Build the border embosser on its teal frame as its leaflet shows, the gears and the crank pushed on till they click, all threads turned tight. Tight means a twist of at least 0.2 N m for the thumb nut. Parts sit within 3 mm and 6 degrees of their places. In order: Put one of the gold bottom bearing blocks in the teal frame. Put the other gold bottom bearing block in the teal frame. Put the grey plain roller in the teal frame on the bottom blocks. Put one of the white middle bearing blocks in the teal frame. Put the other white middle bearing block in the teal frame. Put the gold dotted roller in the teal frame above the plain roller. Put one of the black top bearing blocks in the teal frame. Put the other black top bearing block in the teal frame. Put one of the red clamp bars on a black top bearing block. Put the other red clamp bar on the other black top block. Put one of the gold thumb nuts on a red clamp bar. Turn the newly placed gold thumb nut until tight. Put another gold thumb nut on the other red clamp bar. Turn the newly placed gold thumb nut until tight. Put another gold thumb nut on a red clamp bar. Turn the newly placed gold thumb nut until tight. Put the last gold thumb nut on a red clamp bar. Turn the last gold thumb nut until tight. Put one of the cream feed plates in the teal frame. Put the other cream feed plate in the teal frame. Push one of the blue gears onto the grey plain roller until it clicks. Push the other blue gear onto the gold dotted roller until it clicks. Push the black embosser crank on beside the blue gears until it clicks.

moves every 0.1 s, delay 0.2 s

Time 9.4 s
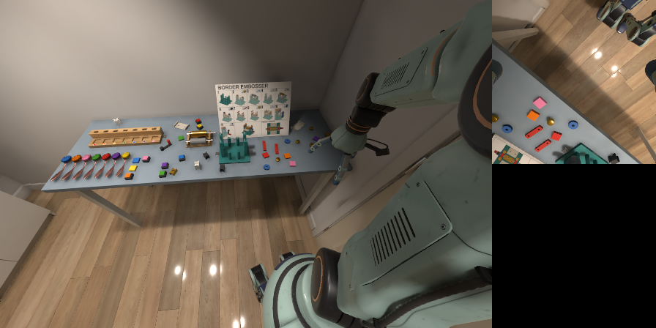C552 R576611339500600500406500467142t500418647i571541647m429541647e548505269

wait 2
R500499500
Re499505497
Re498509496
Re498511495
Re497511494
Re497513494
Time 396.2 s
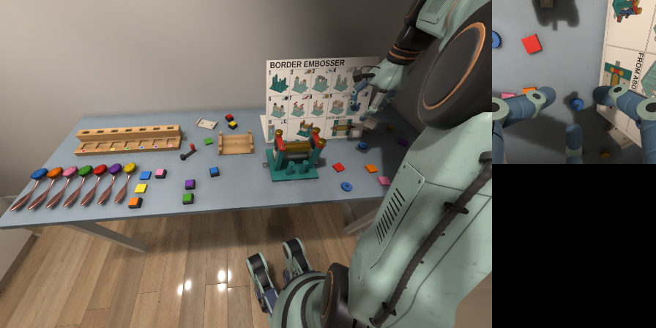C552 R601579367499600501518500598042t500471647i526515647m474515647e560515289

R528500508500459500500
R528500507500459500500
R527501507501459500500
R528500507501459499500
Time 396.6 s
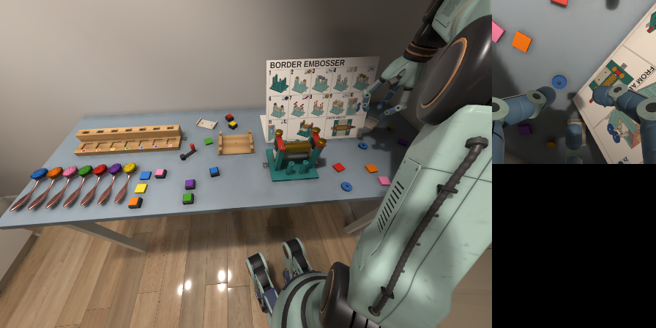C552 R613579370499600500458499591042t500471647i526515647m474515647e568520295

R529500507500459499500
R528501508500459499500
R528504508500459500500
R527509507500461500500
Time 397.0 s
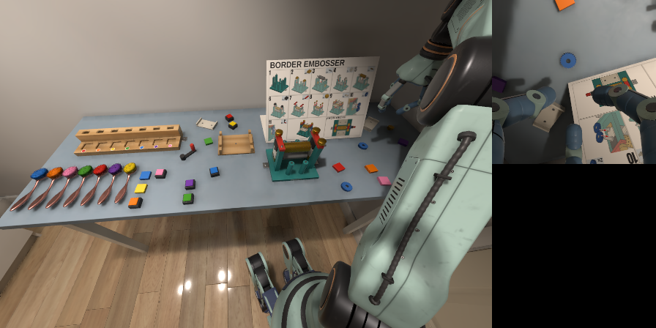C552 R624579373499600500417499555042t500471647i526515647m474515647e577527301

R526517507500463499500
R519523505500472499500
R510526503500484500500
R504525501501493500500
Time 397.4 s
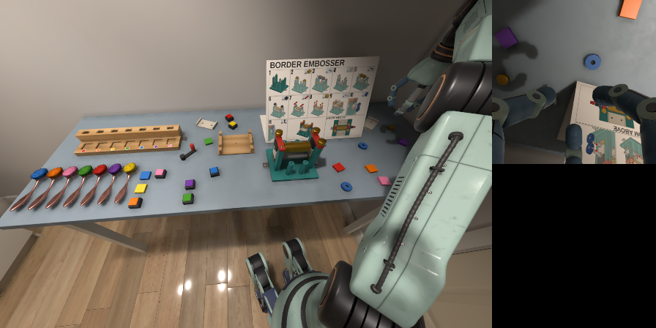C552 R635585376500600500400500502042t500471647i526515647m474515647e585535306

R501521500
R500513500
hold
hold
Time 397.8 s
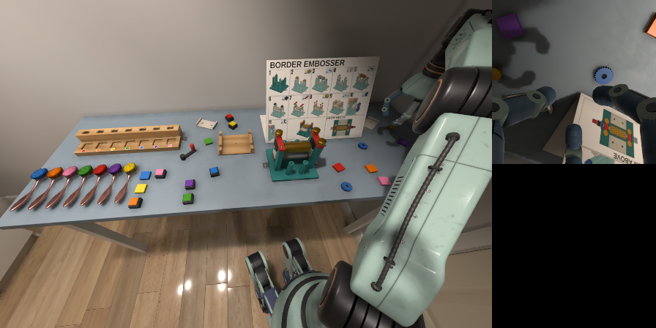C552 R637595376499600500400499492042t500471647i526515647m474515647e585535306

hold
R500500500 B501499500
B502494500
B504487500
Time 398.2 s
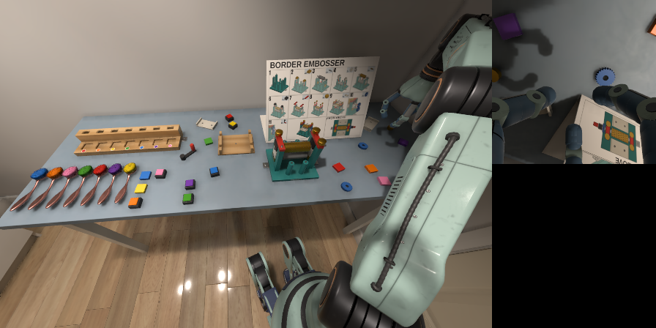C552 R637595376500600501400500492042t500471647i526515647m474515647e585534306

B506480500
B508474500
B510469500
B511467500
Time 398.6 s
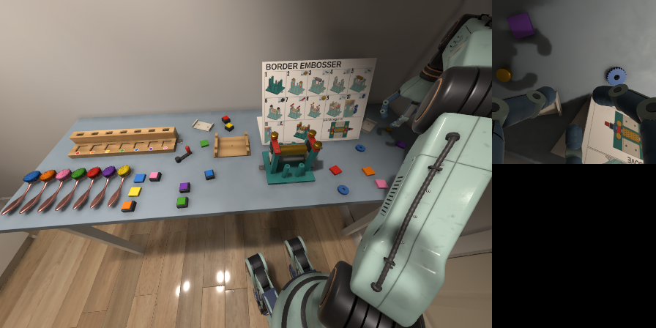C552 R637595376500600501400500492042t500471647i526515647m474515647e585534306

B511467500
B510467500
B510469500
B509472500
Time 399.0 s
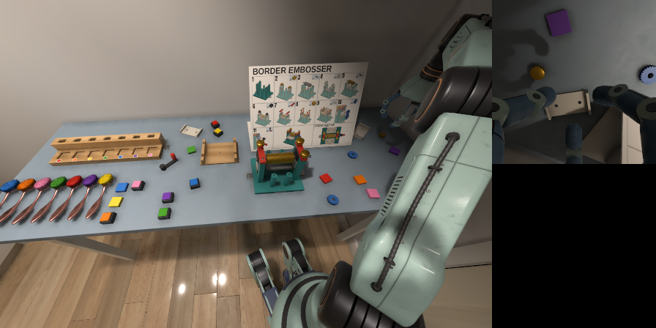C552 R637595376500600501400500492042t500471647i526515647m474515647e585535306

B507477500
B505482500
B504489500
B502495500
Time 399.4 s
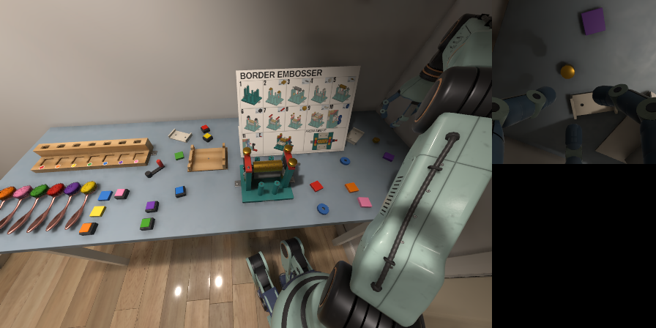C552 R637595376499600501400499492042t500471647i526515647m474515647e584535306

hold
hold
hold
hold
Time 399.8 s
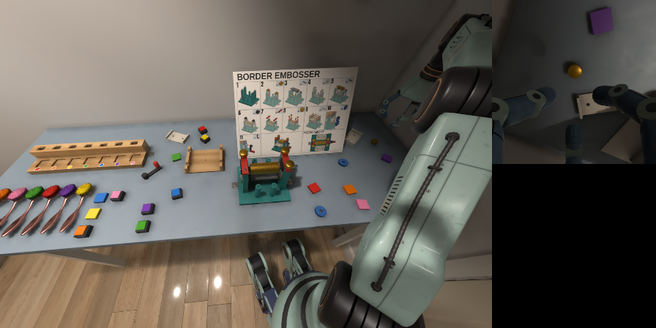C552 R637595376500600501400500492042t500471647i526515647m474515647e585535306

R500507500
R500514500
R500521500
R500524500
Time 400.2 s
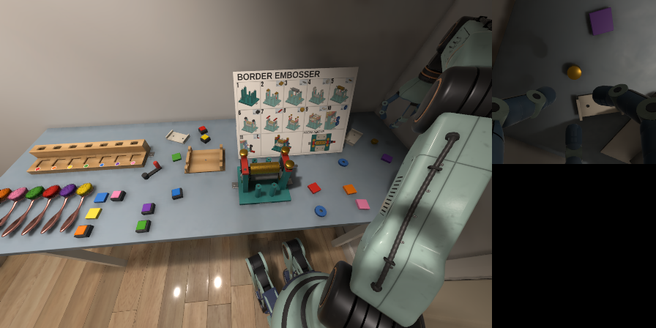C552 R637599376499600501400499492042t500471647i526515647m474515647e585535306

R500523500
R500519500
R500515500
R500511500499500500500
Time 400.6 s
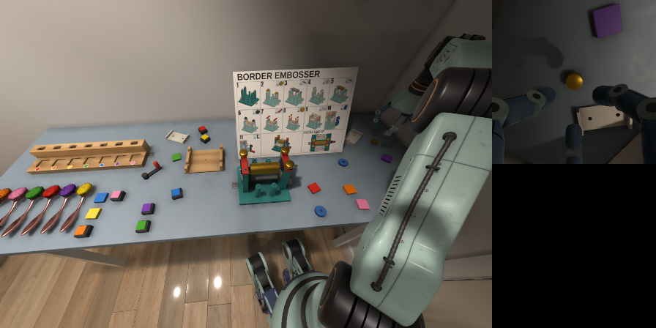C552 R637609376499600500400499492042t500471647i526515647m474515647e584535307

R500506500
R500502500
hold
hold
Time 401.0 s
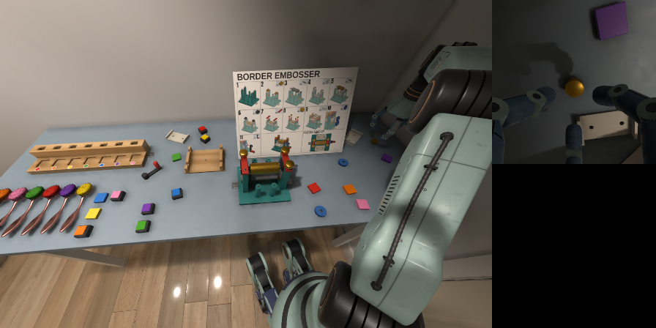C552 R637611376499600500400499492042t500471647i526515647m474515647e585536308

R500509500
R501518499501499499500
R501520499
R500515500
R500513500
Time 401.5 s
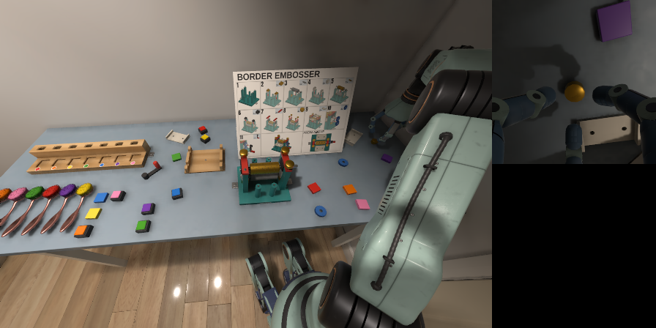C552 R637616376500600500400500491042t500471647i526515647m474515647e584536308

R500510500
R500507500
R500505500
hold
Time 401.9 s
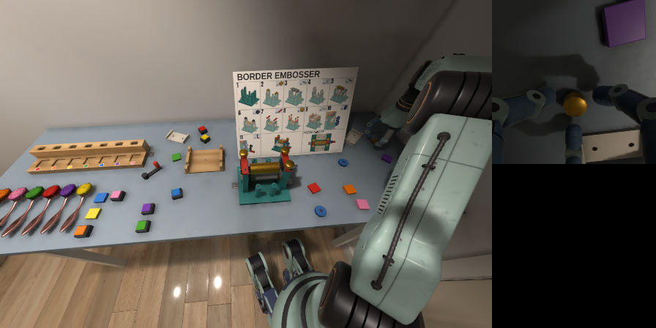C552 R637621376500600500400500491042t500471647i526515647m474515647e585537309

hold
R500500500t500505500i495498500m505497500
hold
Rt500505500i495497500m505497500
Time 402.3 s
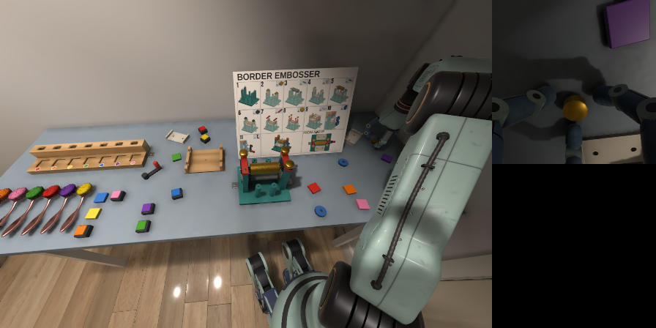C552 R637622376500600500400500491038t500474647i524514647m476513647e585537309

Rt500505500i495497500m506497500
Rt500505500i496497500m505497500
Rt500505500i495497500m506497500
Rt500505500i495497500m506497500
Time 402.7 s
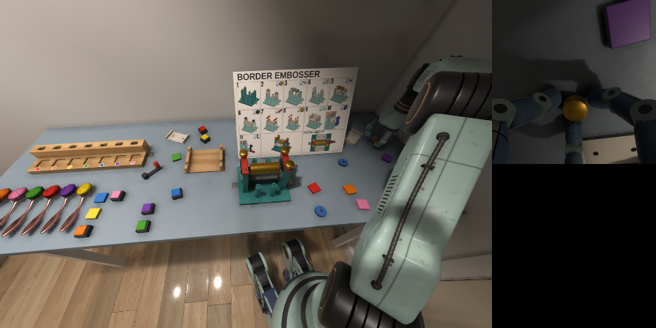C552 R637622376500600500400500491025t500480647i518511647m482510647e585537309

Rt500505500i499500500m502499499
Rt500503499i496498498m505497498
Rt500507496i489494494m511494494
Rt500511494i483490491m517490490
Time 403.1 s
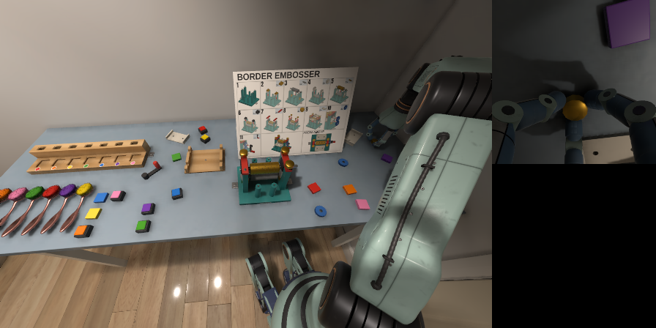C552 R637622376500600500400500491022t500482647i517510647m484509648e585537309

Rt500513493i482490490m518490489
Rt500512494
R500498500
R500496500
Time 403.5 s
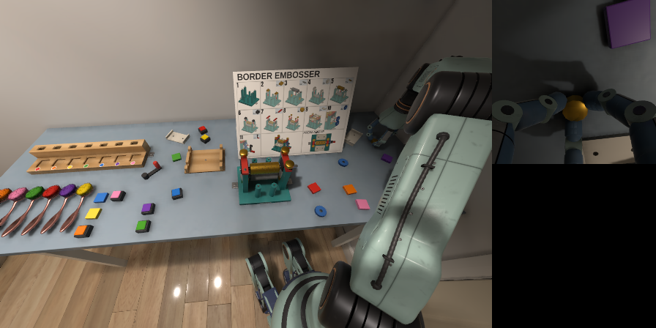C552 R637622376500600500400500491019t500483646i516510646m485508647e585537309

R500494500
R500493500
R500491500
R500490500
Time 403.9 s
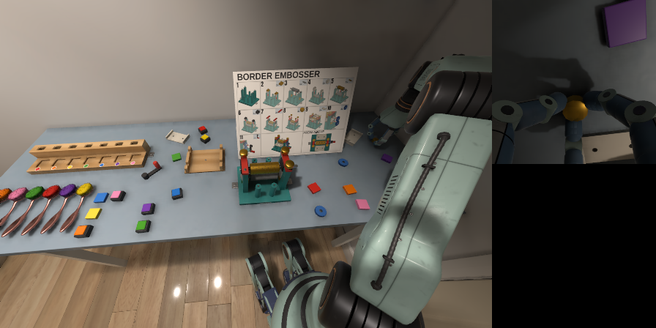C552 R637620376500600500400500491019t500483646i516510646m485508647e585537308

R500493500
hold
hold
hold
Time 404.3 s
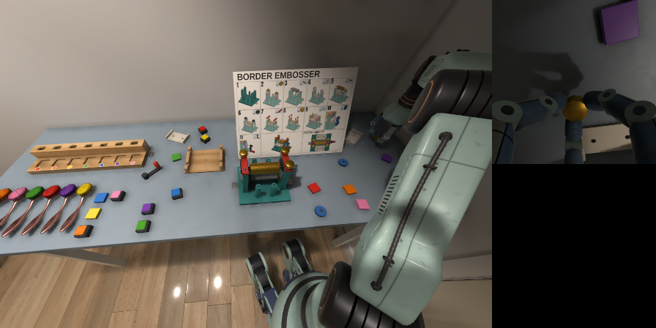C552 R637617376500600500400500491019t500483646i516510646m485508647e584536308

R500489500
R500478500m518492490
R500467500
R500460500
R500451499
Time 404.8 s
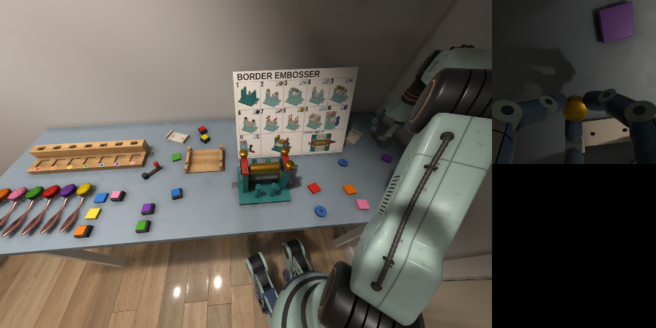C552 R637611376500600501400500491019t500483646i516510646m485509647e584535307

R498445498
R490445495499497500500
R479452492499493500500
R464469486500487501500
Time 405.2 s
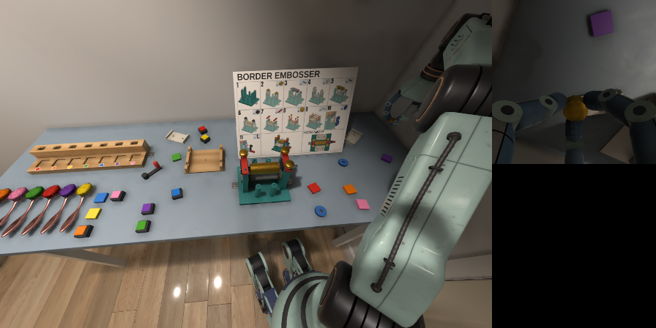C552 R637589375501600501400501491019t500483646i516509646m485509647e584533305

R452484480500482501500
R446495477500481500500
R445499478500481500500
R446500478499481500500
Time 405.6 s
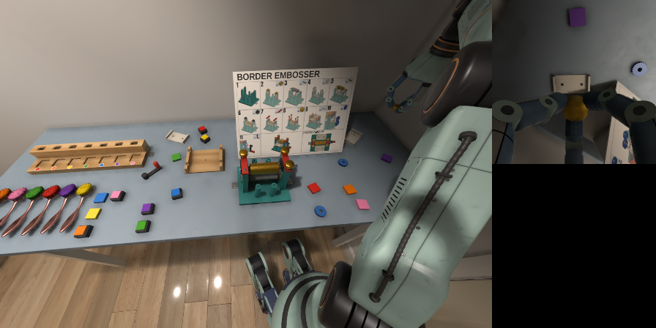C552 R620577368500600501405501470019t500483646i516509646m485509647e569519294

R446500477499480500500
R446499477500480500500
R447499477500480500500
R446500477499481500500
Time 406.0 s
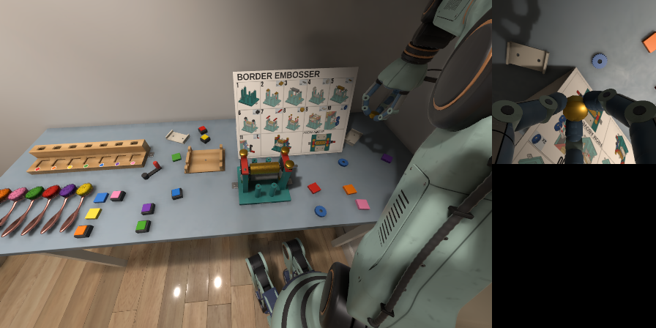C552 R596577359501600501417501444019t500483646i516509646m485509647e553510279

R447500478499481501500
R446500478499480501500
R446499478499481500500
R447499479500481500500
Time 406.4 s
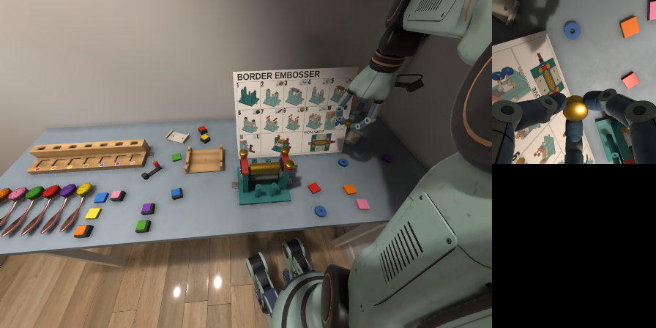C552 R569577348502600501441502419019t500483646i516509646m485509647e545505263

R447500479499481501500
R447500478499481501500
R447500478499481501500
R446499478499480501500
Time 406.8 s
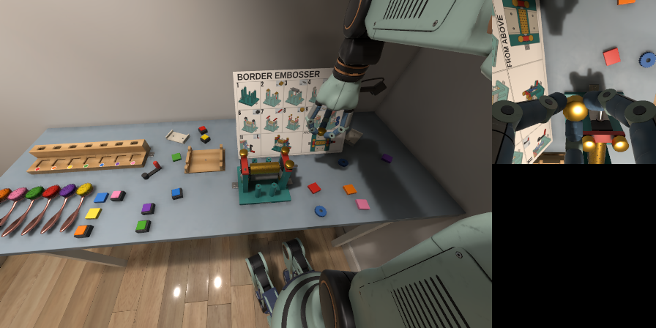C552 R546577338502600501466502406019t500483646i516509646m485509647e546504250

R445499479499480501500
R445500479499480501500
R446500479499481501500
R449502480499482501500
